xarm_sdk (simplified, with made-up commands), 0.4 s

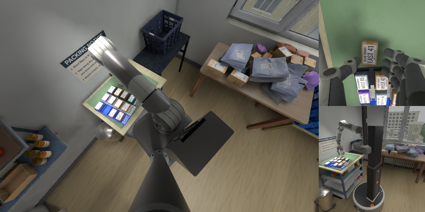R 716 -2 87, -1 0 -100, -96 -29 1, 58, tips 0 -42 176, 30 40 178, 0 39 178, -30 40 178. Base. Camera -17 119 984, 27 -24 -93, -66 -75 0
arm.set_servo_cartesian([716.2, -1.8, 87.3, 179.5, 0.2, -73.4])
arm.set_gripper_position(325)
arm.move_thumb(0.0, -42.1, 176.1)
arm.move_index(30.3, 39.8, 177.9)
arm.move_middle(0.0, 39.4, 178.1)
arm.move_ring(-30.3, 39.6, 177.9)
base.move(0.0, 0.0, 0.0)

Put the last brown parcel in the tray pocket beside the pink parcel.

arm.set_servo_cartesian([725.2, -4.8, 76.0, 180.1, 0.0, -73.4])
arm.set_gripper_position(326)
arm.move_thumb(0.0, -42.0, 176.2)
arm.move_index(30.3, 40.1, 178.0)
arm.move_middle(0.0, 39.5, 178.2)
arm.move_ring(-30.3, 39.4, 177.9)
